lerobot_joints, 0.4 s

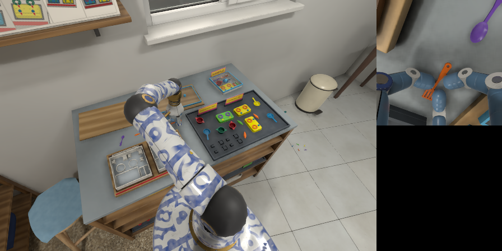R joints -20 74 -54 79 64 61 -45, 601 -99 1, 0 2 -100, 100 -3 0, 13, tips 0 -15 132, 13 7 133, -12 7 132. Torso joints 515. Base. Camera 7 118 782, 55 -27 -79, -44 -90 0
{"j1.pos": -20.0, "j2.pos": 73.5, "j3.pos": -54.0, "j4.pos": 79.2, "j5.pos": 64.4, "j6.pos": 60.6, "j7.pos": -45.2, "grip.pos": 9, "thumb_x.pos": 0.0, "thumb_y.pos": -14.9, "thumb_z.pos": 132.4, "index_x.pos": 12.6, "index_y.pos": 7.4, "index_z.pos": 132.8, "middle_x.pos": -12.1, "middle_y.pos": 7.0, "middle_z.pos": 132.0, "t1.pos": 514.9, "forward.pos": 0.0, "left.pos": 0.0, "turn_left.pos": 0.0}

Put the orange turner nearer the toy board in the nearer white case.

{"j1.pos": -19.9, "j2.pos": 73.2, "j3.pos": -54.1, "j4.pos": 79.1, "j5.pos": 64.1, "j6.pos": 60.9, "j7.pos": -45.6, "grip.pos": 26, "thumb_x.pos": 0.0, "thumb_y.pos": -23.9, "thumb_z.pos": 132.4, "index_x.pos": 20.6, "index_y.pos": 12.4, "index_z.pos": 132.8, "middle_x.pos": -27.3, "middle_y.pos": 15.7, "middle_z.pos": 134.7, "t1.pos": 514.8, "forward.pos": 0.0, "left.pos": -0.1, "turn_left.pos": 0.0}
